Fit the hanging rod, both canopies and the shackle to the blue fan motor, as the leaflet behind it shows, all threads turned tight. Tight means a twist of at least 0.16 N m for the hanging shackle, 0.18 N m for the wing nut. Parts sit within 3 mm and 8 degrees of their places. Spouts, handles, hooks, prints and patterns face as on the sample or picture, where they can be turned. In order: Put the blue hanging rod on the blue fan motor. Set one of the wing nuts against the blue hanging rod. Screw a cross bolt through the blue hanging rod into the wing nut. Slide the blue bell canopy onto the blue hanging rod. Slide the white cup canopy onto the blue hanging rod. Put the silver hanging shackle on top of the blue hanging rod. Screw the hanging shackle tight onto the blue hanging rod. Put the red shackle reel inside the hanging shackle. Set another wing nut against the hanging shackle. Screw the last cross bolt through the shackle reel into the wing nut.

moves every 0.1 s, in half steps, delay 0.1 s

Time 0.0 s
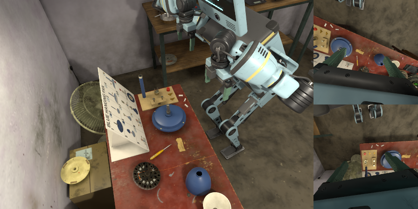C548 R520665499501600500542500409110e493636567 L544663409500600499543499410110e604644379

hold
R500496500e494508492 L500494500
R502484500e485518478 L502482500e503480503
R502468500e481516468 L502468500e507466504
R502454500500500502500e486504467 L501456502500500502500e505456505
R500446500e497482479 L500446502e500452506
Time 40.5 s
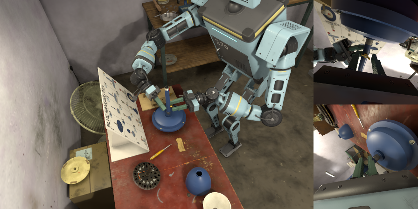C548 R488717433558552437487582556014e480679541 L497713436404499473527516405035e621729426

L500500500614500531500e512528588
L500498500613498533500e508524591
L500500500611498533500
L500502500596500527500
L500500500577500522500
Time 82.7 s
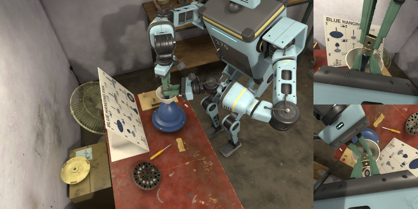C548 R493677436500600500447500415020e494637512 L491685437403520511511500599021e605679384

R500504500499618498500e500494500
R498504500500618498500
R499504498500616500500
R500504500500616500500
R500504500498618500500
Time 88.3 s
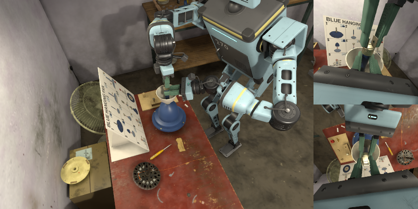C548 R493677437501600500521499402021e494638512 L491685437403520511511500599021e605679384

R500500500500584500500
R500500500500602500500
R500502500500612500500
R500502500500614498500
R500502500500614498500e500492502
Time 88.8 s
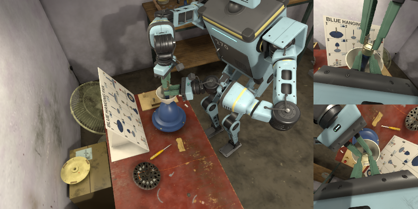C548 R493677436501600500432500427021e494637512 L491685437403520511511500599021e605679384

R500502500500614500500
R500502500500614500500
R500502500498612500500
R500502500498612500500
R500502500500614498500
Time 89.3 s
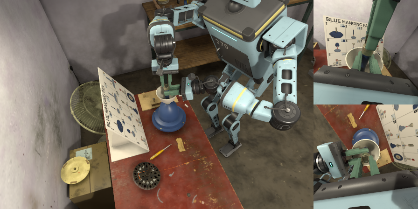C548 R493677437500600500401500511021e494636512 L491685437403520511511500599021e605678384

R500502500500614498500
R500502500500612500500
R500502500500614500500
R500502500498614500500
R500502500498612500500
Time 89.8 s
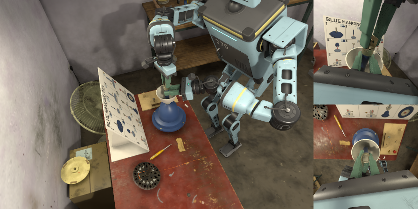C548 R493677437501600500461500592021e495635513 L491685437403520511511500599021e605678384

R500502500500614500500
R500502500500614500500
R500502500500614500500
R500502500498614500500
R500502500498610500500
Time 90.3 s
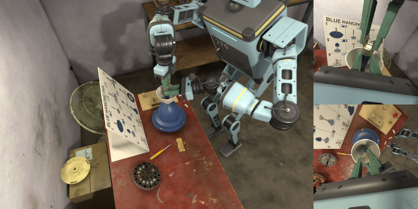C548 R493677437500600500568500573021e494633513 L491685437403520511511500599021e605678384

R500502500500596498500e504488501
R500502500500578498500
R500502500500546500500
R500502500500516500500
hold
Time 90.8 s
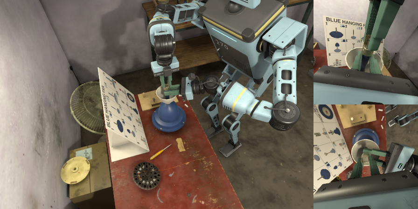C548 R493677437501600500597500526021e495631513 L491685437403520511511500599021e605679384

hold
R500500500500472500515
R500500498500442500500
R500500498500414500500
R500500500500396500500
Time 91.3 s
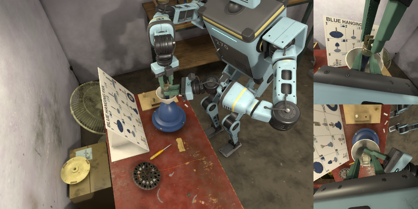C548 R493677436501600500581499559036e495632513 L491685437403520511511500599021e605679384

R500500500500388502500
R500500500500388502500
R500500500500388500500
R498500500500386500500
R500500500500386500500
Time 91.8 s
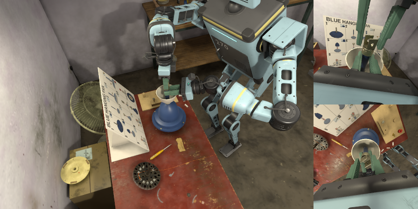C548 R493677436501600500501500600036e495634513 L491685437403520511511500599021e605679384

R500500500500386502500
R500500500500386502500
R500500500500388500500
R500500500500388500500
R500500500500386502500
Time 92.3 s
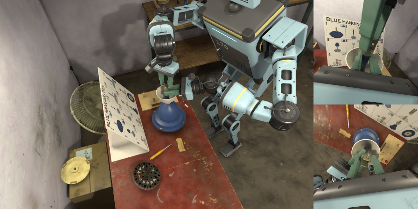C548 R493677436501600500409501541036e494636513 L491685437403520511511500599021e605679384

R500500500500386502500
R500500500500388500500
R500500500502386500500
R500500500500386500500
R500500500500388500500
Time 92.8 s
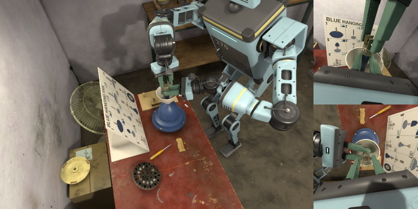C548 R493677436501600500413501450036e494637512 L491685437403520511511500599021e605678384

R500500502500386502500
R500500500500386502500
R500500500500390500500
R500500500500404500500
R500500500500422500500
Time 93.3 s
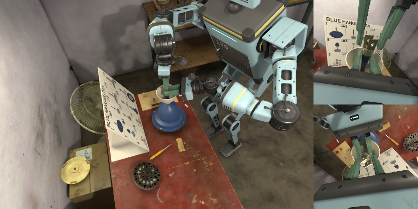C548 R493677437501600500498500400036e494638512 L491685437403520511511500599021e605679384

R500500500500454500500
hold
hold
hold
R500500500500500500464
hold
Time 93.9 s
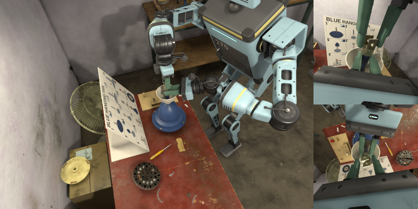C548 R493677437501600499525499403036e494638512 L491685437403520511511500599021e605679384

hold
hold
hold
hold
R500500500500516500500
R500500500500542500500
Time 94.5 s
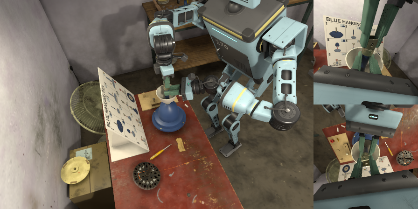C548 R493677437501600500525499403020e494638512 L491685437403520511511500599021e605679384

R500500500500572500500
R500500500500594500500
R500500500500608500500
R500500500500614500500
R500500500500614500500
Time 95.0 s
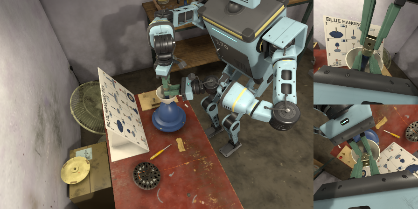C548 R493677437501600500458500409020e494637512 L491685437403520511511500599021e605679384

R500500500500614500500
R500500500500612498500
R500500500500612498500
R500500500500614500500
R500500500500614500500
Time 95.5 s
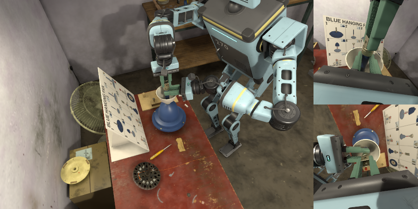C548 R493677437501600500400501491020e494637512 L491685437403520511511500599021e605678384

R500500500500614500500
R500500500500612500500
R500500500498612500500e499490504
R500502500498614500500
R500502500500614498500
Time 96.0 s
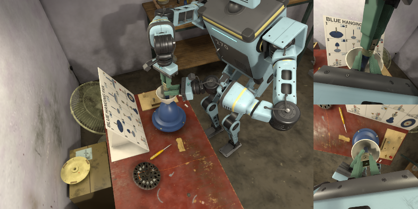C548 R493677437500600500442500581020e494635513 L491685437403520511511500599021e605678384

R500502500500614498500
R500502500500614500500
R500502500500614500500
R500502500498612500500
R500502500498614500500
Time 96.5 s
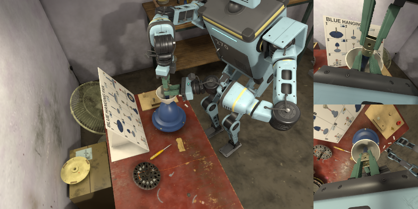C548 R493677437500600500542500591020e495634513 L491685437403520511511500599021e605678384

R500502500500606498500
R500502498500588498500
R500502500500560500500
R500500500500528500500
R500500500498508500500
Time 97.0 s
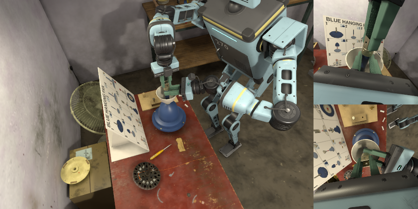C548 R493677437500600500596500526020e495632513 L491685437403520511511500599021e605678384

hold
hold
R500500498500472500516
R500500498500440500500
R500500500500414500500
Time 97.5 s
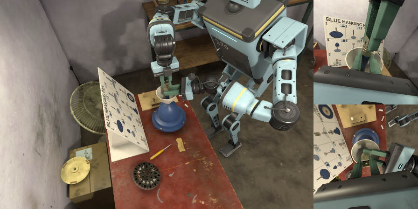C548 R493677437501600500595499532028e495633513 L491685437403520511511500599021e605678384

R500500502500398500500
R500500500500388500500
R500500500500386502500
R500502500500386502500
R500500500500388500500
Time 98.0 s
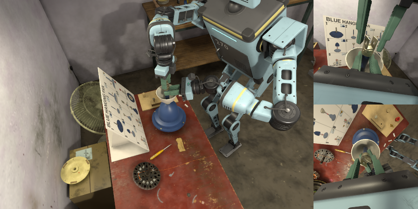C548 R493677437501600500531500595036e494634513 L491685437403520511511500599021e605678384

R500500500500388500500
R500500500500386500500
R500500500500386500500
R500500500500386500500
R500500500500386502500
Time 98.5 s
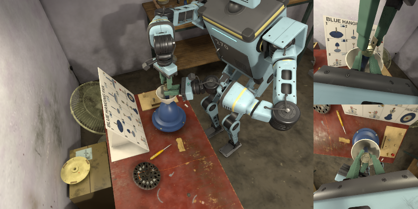C548 R493678437501600500433501574036e494636513 L491685437403520511511500599021e605678384

R500500500500386502500
R500500500500388500500
R500500500500388500500
R500500498500388500500
R500500500500386502500
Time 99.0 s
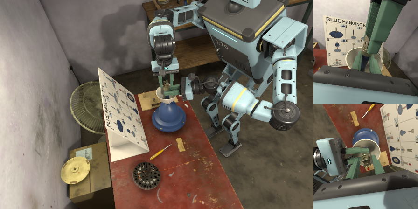C548 R493678437501600500402501480036e494637513 L491685437403520511511500599021e605678384

R500500500500386502500
R500500500500386500500
R500500500502388500500
R500500500500390500500
R500500500500404500500
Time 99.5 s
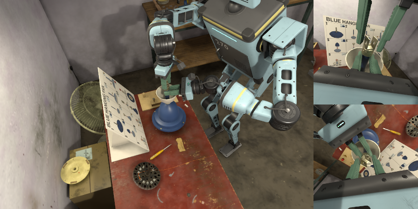C548 R493678437501600500479500402036e494638512 L491685437403520511511500599021e605678384

R498500500500422502500
R500500500500454502500
R500500500500484500500
hold
hold
